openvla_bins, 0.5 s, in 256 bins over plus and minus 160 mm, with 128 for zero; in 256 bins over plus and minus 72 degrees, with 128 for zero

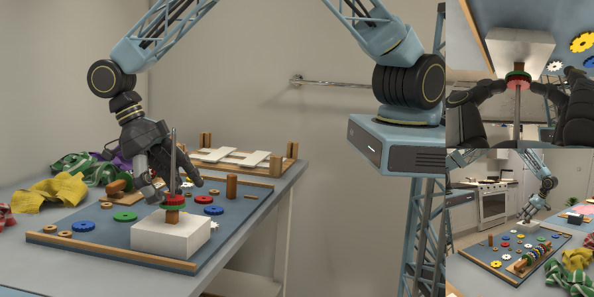R -114 101 1115, 43 90 4, 33 -19 93, 42, tips 0 -37 159, 30 95 176, 0 29 160, -30 95 176. Camera 1243, 4 -98 -22

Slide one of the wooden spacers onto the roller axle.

103 116 176 132 125 138 95 128 125 133 128 147 117 128 135 133 128 147 116
